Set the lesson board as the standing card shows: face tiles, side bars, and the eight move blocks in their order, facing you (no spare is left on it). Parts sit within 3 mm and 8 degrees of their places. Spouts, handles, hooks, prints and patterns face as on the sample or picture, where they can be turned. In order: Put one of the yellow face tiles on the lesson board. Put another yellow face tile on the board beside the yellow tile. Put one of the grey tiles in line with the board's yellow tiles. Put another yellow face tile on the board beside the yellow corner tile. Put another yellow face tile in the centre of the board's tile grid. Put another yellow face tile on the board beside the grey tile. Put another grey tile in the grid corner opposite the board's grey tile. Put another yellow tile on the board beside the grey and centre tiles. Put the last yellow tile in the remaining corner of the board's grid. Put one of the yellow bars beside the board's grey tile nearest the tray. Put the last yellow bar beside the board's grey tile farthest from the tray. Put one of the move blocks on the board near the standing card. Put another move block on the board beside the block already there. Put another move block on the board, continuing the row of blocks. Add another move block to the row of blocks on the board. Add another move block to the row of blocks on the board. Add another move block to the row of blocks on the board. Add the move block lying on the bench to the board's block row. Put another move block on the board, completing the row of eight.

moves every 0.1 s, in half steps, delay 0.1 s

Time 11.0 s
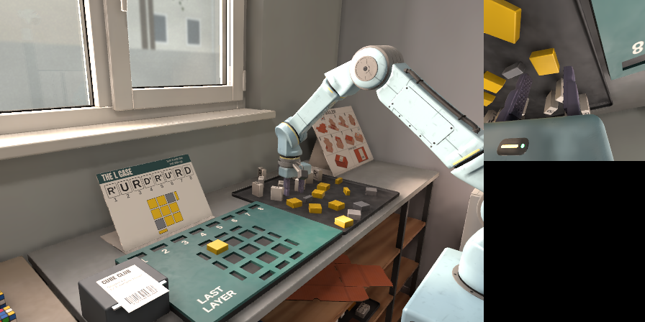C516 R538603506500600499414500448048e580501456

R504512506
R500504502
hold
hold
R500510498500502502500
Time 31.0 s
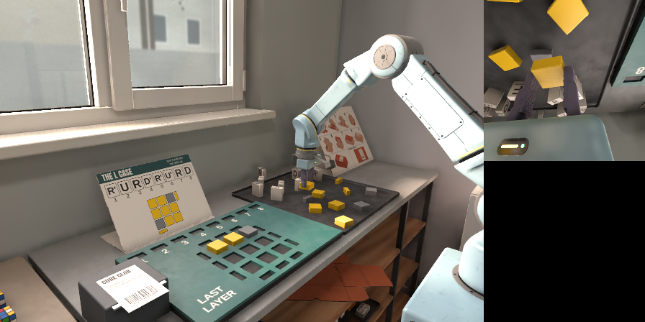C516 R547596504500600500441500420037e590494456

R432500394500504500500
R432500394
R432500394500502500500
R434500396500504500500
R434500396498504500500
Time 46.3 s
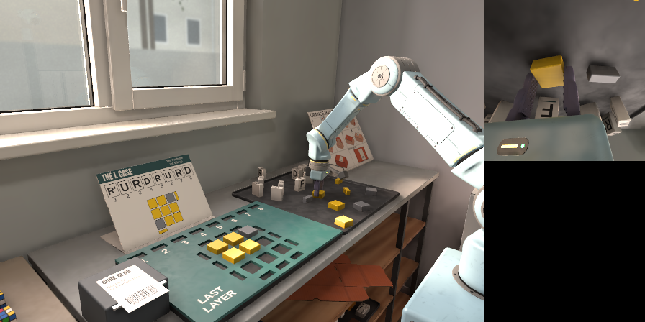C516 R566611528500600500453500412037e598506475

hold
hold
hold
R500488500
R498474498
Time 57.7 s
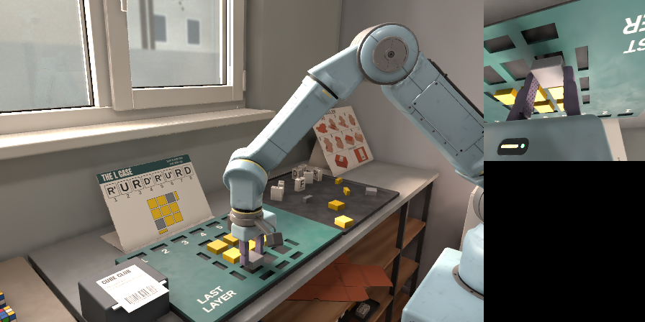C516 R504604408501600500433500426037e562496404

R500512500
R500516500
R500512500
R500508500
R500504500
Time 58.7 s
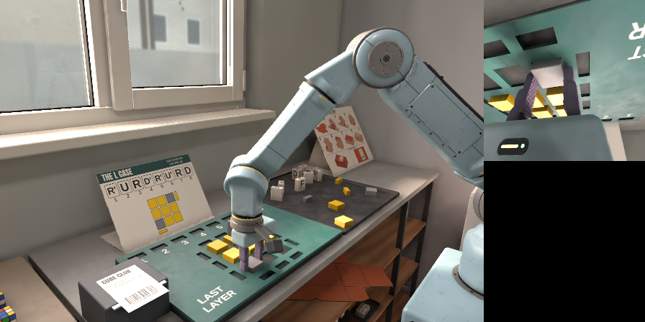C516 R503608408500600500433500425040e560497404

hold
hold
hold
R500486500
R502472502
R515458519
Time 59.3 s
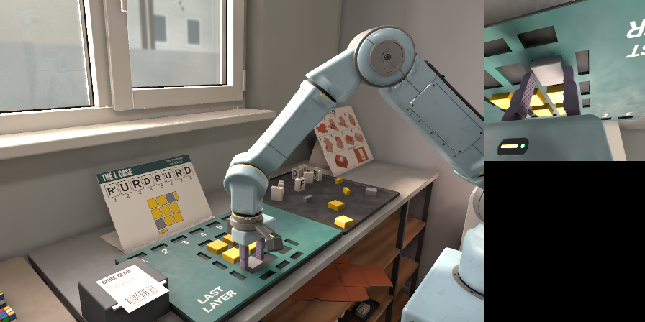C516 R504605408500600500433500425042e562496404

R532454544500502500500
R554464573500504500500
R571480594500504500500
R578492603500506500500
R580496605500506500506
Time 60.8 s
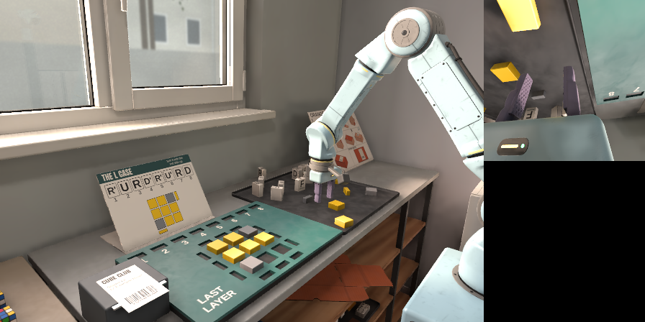C516 R561598487500600500424500435048e595484445

R567520590500504500500
R554528573502504500500
R534530544
R515524519500502500500
R504514506
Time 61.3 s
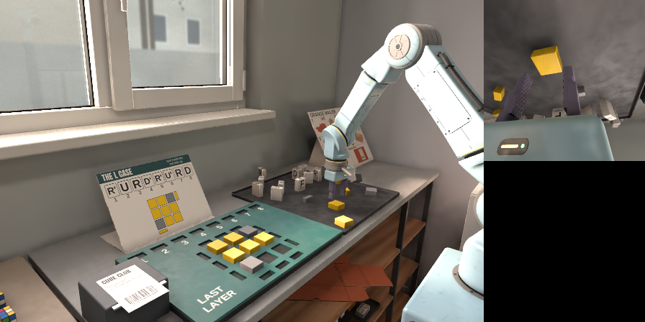C516 R573604503500600500422500437048e599490458

R500504502
hold
R500500500
R500502500
R500510500500498500500
R500518500
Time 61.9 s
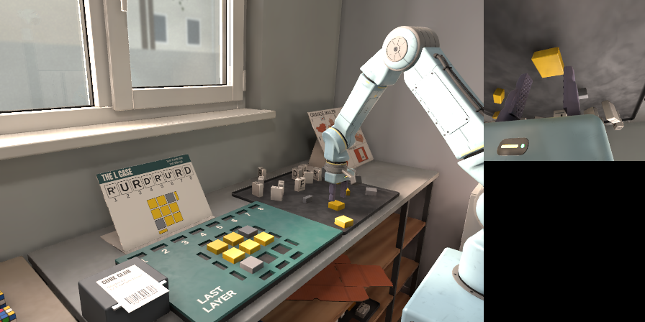C516 R574605503500600500422500437048e599490459

R502524500
R502524500
R502516502
R504506502
R502502502
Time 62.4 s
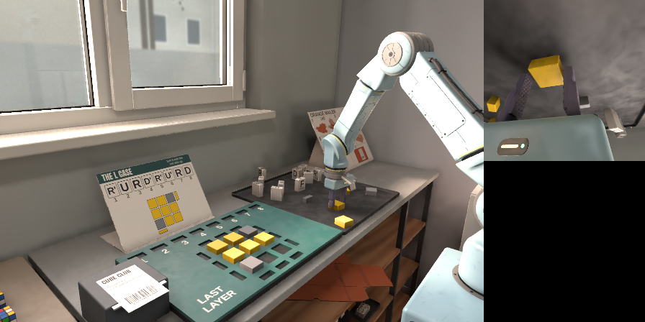C516 R574610503500600500422500437048e598493461

hold
R500500500500500500460
R500500500500500500460
R500500500500500500460
R500500500500500500461
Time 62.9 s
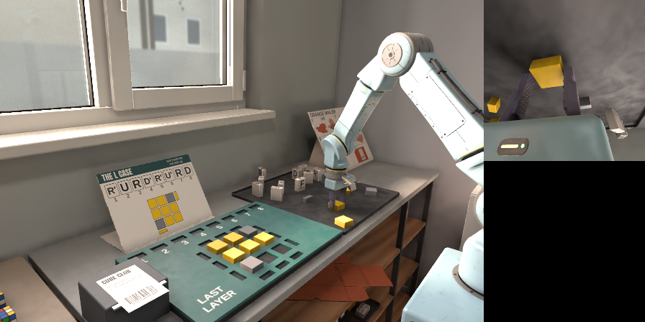C516 R574610504500600500422500437038e598493461

hold
hold
hold
hold
R500488500
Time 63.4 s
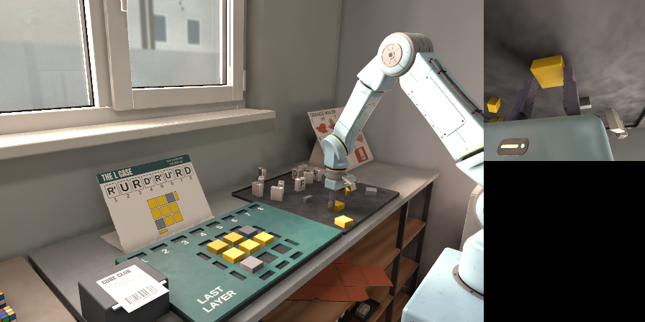C516 R574610504500600500422500437037e598493461

R498474498
R491456485500498500500
R478444469
R457450442500496498500
R438466418500496498500
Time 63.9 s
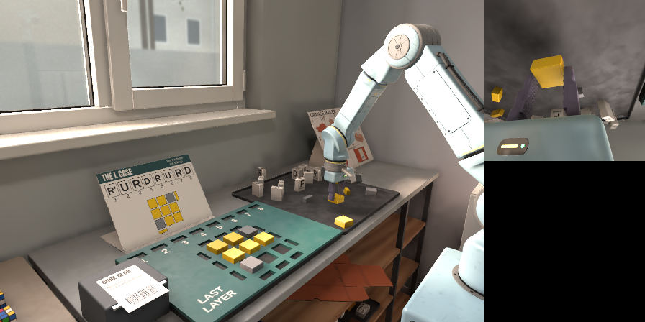C516 R571600499500600500423500436037e598486452

R429478406500494500500
R429486402
R429494402500496500500
R427498402500494500500
R429500404498494500500
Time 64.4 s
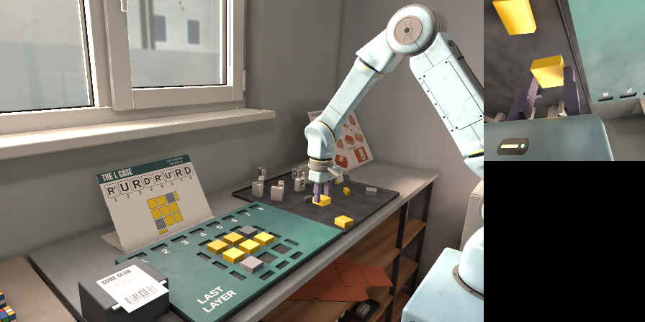C516 R554596475500600500426501433037e592482438

R429500406498494500500
R429500406500494502500
R429500404500496502500
R429502404500496500500
R429506406500494500500
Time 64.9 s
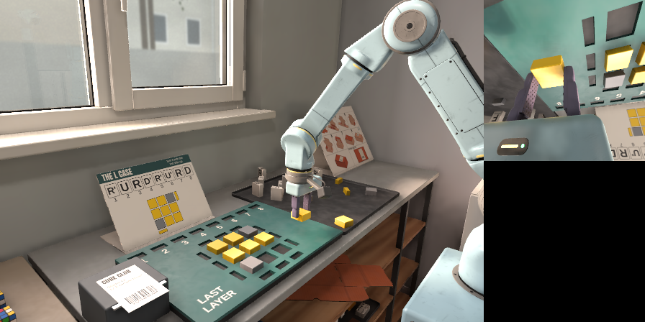C516 R533596446500600500429500429037e580483422

R429510404498494500500
R433514408498496500500
R442522421500496500500
R455526439
R472528464500498502500
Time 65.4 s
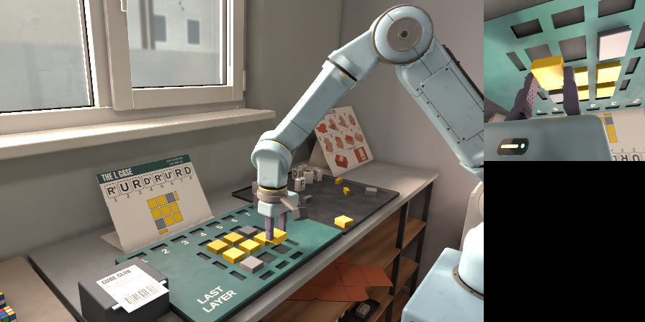C516 R515600422501600500433501426037e569489411

R489524485
R498514496
hold
hold
hold
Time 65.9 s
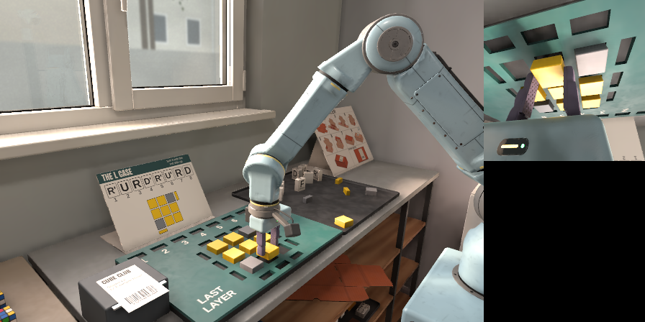C516 R513604418500600500433500426037e567491410

R500504502
R500508504
R500512502
R500514500
R500514500
R500510500
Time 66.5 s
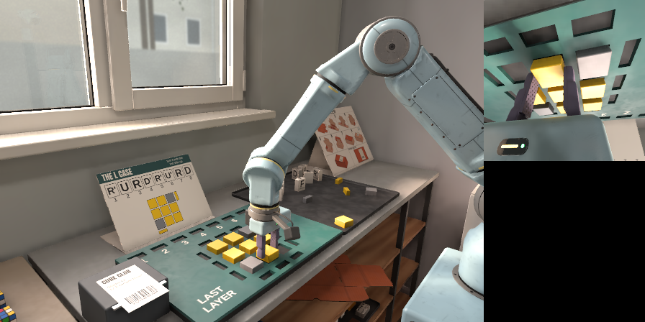C516 R513607418500600500433500426037e565493410

hold
hold
hold
R500500500500500500510
R500500500500500500505
hold
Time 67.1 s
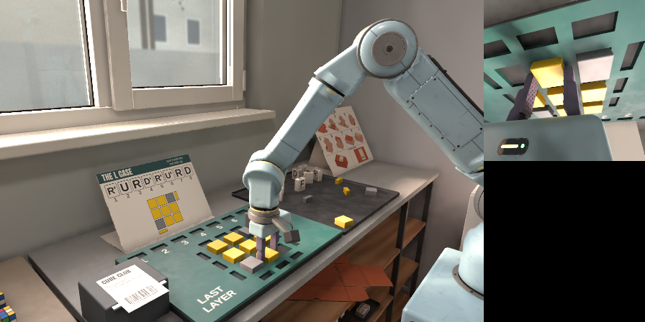C516 R513608418500600500433500426042e565493410

hold
hold
hold
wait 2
R500488500
R500474500
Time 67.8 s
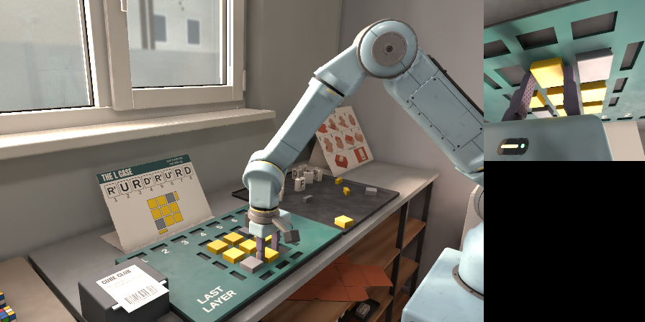C516 R513608418500600500433500426042e565493410

R511456511
R527446526500502500500
R555458551500508500500
R578484570500510500500
R592496583500510500500
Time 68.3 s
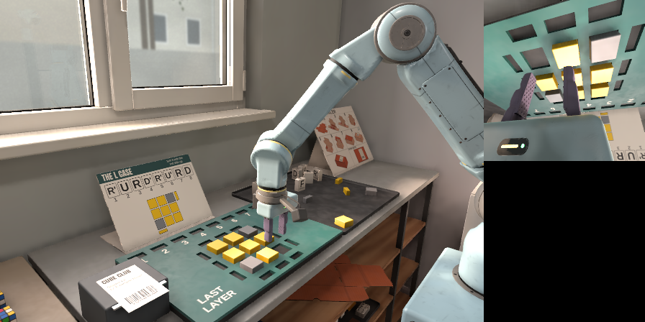C516 R521597427500600500431500428042e576484415

R592498583500510498506
R590500581500512498500
R590500581500512500500
R590500581500510500500
R592500583500510500500
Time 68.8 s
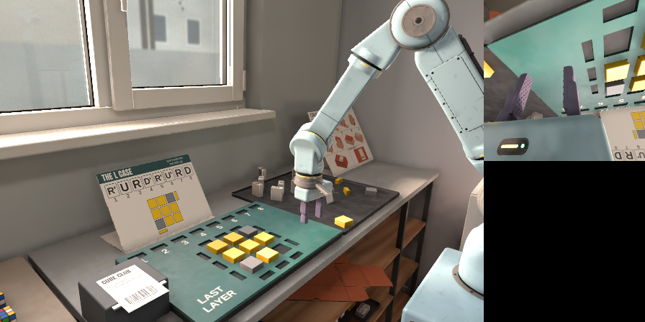C516 R546597450500600500423500436048e589479426

R590502581500510500500
R586506579500510500500
R572520566500508498500
R553534547500506498500
R529536526502504500500
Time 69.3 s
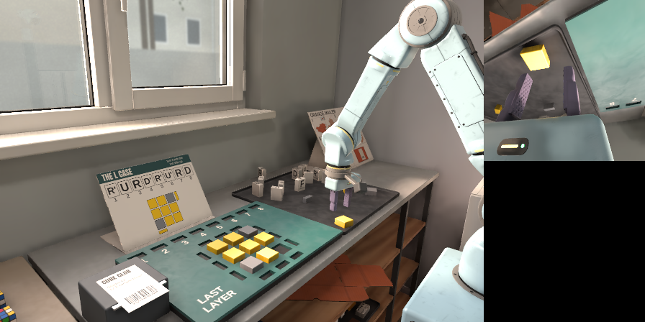C516 R568600470500600499418500442048e597480439

R511528511
R502514502
hold
hold
hold
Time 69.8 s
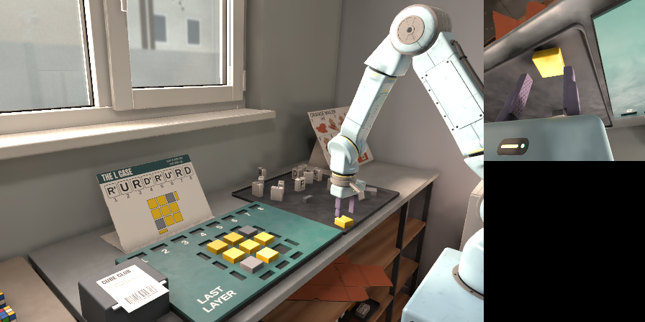C516 R571605473500600500418500443048e596482442

R500510500
R500520498
R498524498498500498500
R500522498
R502516502500500500500
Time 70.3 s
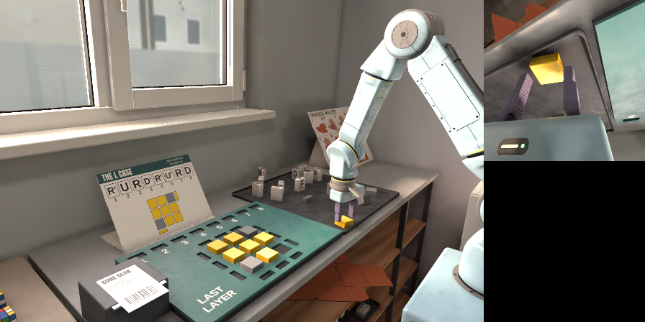C516 R571609472501600500418500443048e593484445

R504508502
R502502502
hold
R500500500500500500460
R500500500500500500460
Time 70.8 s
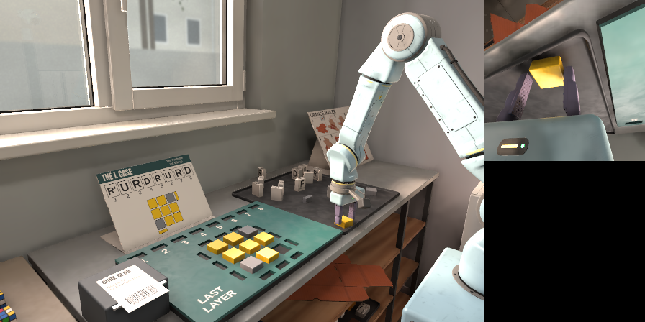C516 R571610473500600500417500444048e593485446

R500500500500500500460
R500500500500500500462
hold
hold
hold
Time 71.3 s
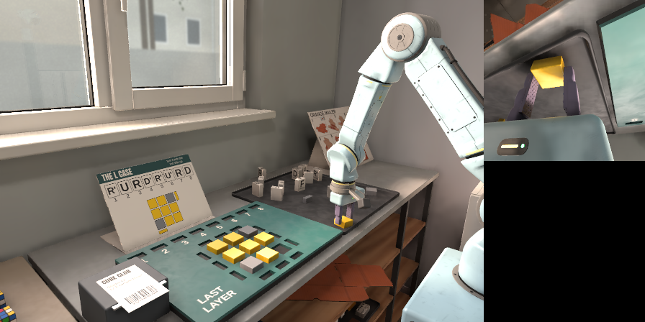C516 R571610473500600500417500444037e593485446

hold
R500488500
R498474498
R489458489500498500500
R473450476500496500500
R447458453500492500500
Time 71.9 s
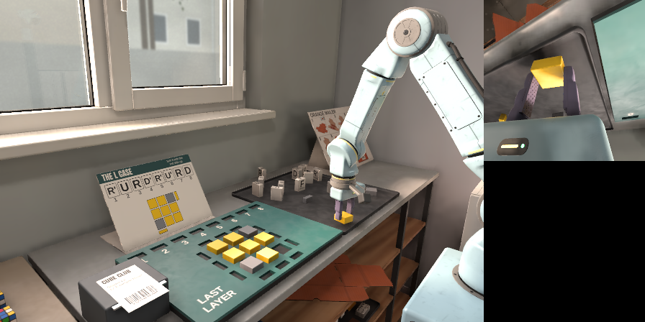C516 R569604471500600500418500443037e596480439

R424478434500490500500
R410490423500488500500
R408496419500488500500
R410500421500488500500
R410502423500488500500
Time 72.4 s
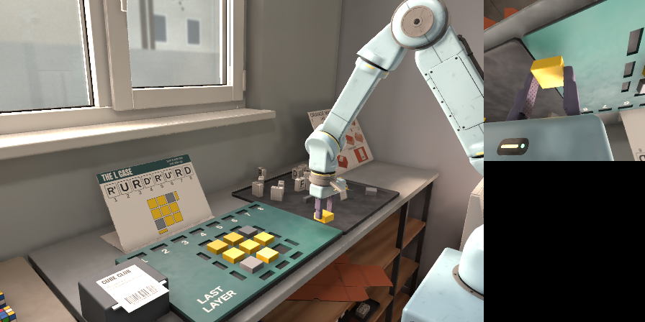C516 R548599452501600500424501435037e586480425

R410502421500486500500
R414506425498488500500
R425512436498490502500
R439518447500492502500
R464520468500494500500
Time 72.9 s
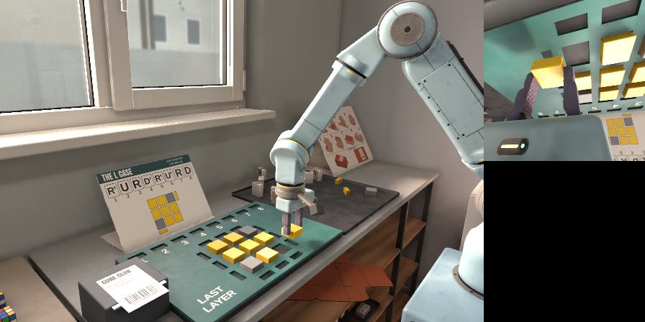C516 R527600433501600500431500427037e576485417

R483518487
R496512498
R500504498
hold
hold
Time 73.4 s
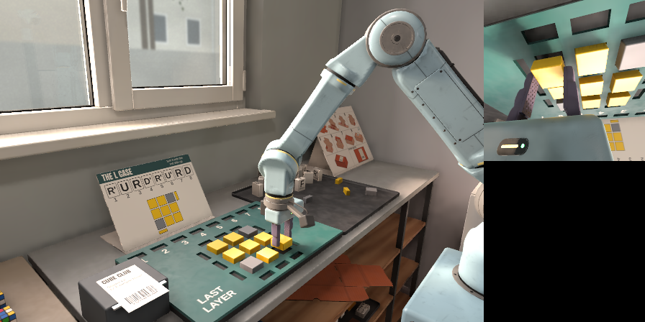C516 R522604428501600500433500426037e571488416

R500504502500500502500
R500508502
R502514500
R502516500
R500512500
R500508500
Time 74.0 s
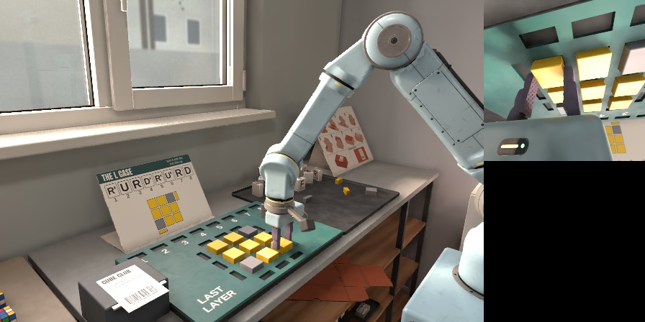C516 R522607429500600500433500426037e569490416

R500504500
hold
hold
R500500500500500502510
R500500500500500502505
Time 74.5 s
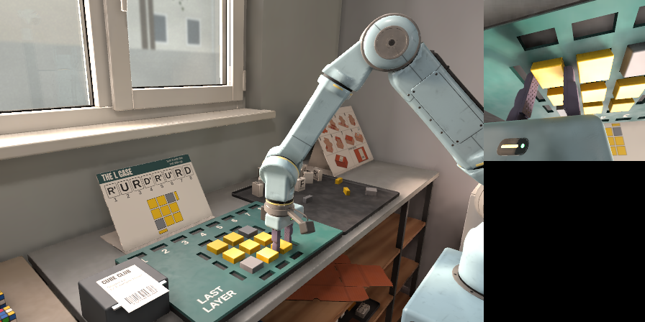C516 R522608429500600500433500426039e569490416

hold
hold
hold
hold
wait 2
R500486500
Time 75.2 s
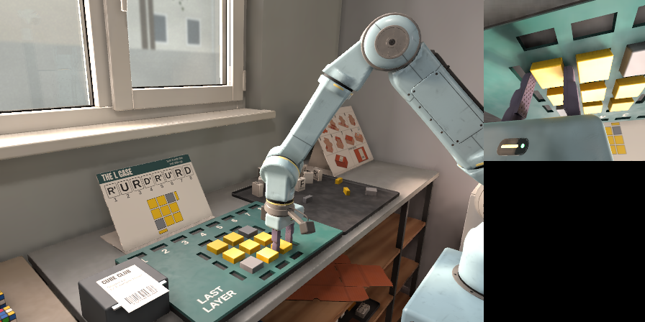C516 R522608429499600500433499426042e569490417

R500472502
R513458521502504500500
R530454546500510500500
R550464577500518500500
R565480600500522498500
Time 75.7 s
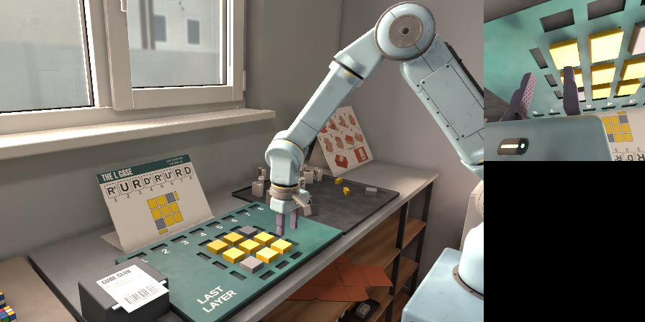C516 R528598439499600500428499431042e578484419

R570494606500522498500
R570496608500524500483
R574498612500524500500
R572500610500524500500
R572500610500524500500
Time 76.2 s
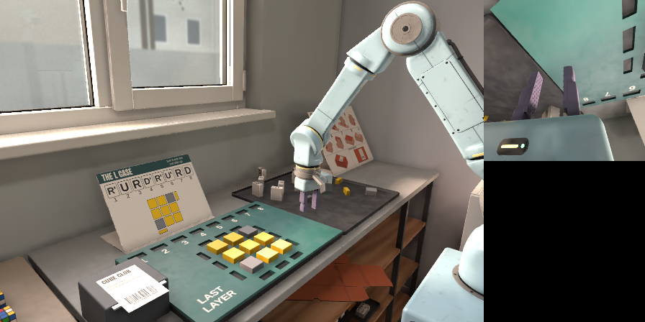C516 R547597468499600500414500449025e587482434

R572500610500524500500
R572500610500524500500
R570500608500524500500
R572500612500524500500
R570502610500524498500
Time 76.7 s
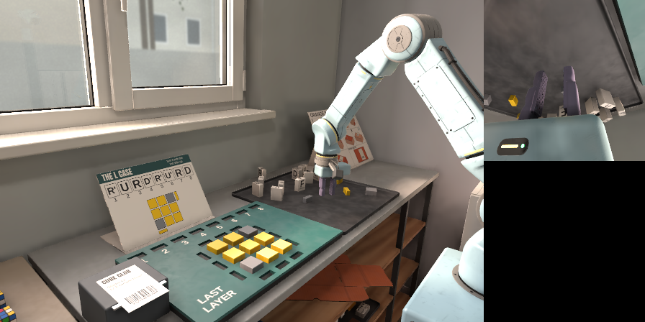C516 R565597496499600500405499467025e594485446

R570502608500524498500
R572502608500524500500
R570506608500524500500
R568512606502522500500
R561522594502520500500
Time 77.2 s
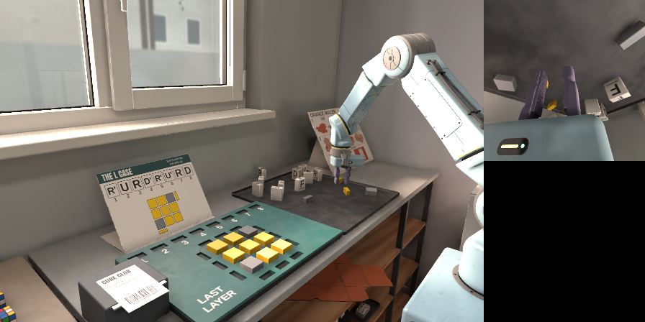C516 R584598526500600499401500489025e600494463

R550526575500516500500
R531530548500510500500
R515526523500506500500
R504514506
hold
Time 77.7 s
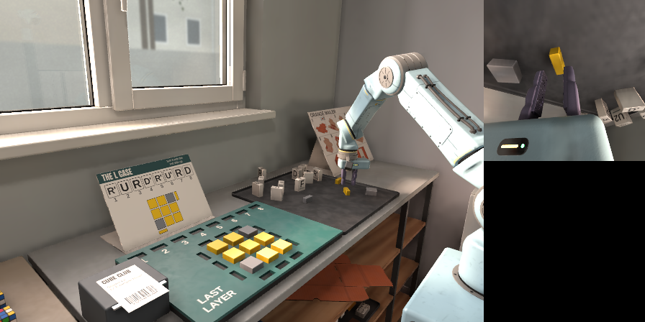C516 R594605541500600499400500500025e604505476

R500500500
hold
R498502500
R498510500502500500500
R498520500
R498522500
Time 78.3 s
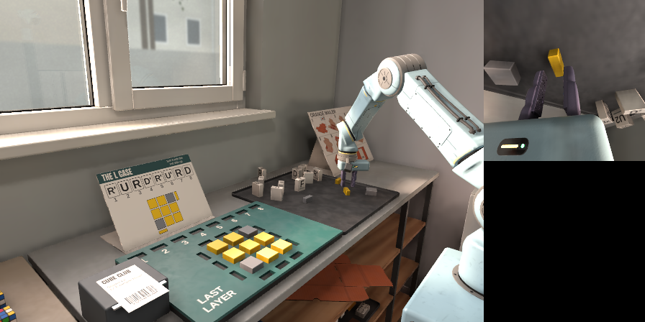C516 R593606541500600500400500500025e604505476

R500522500
R502516500
R504508500
R504502500
hold
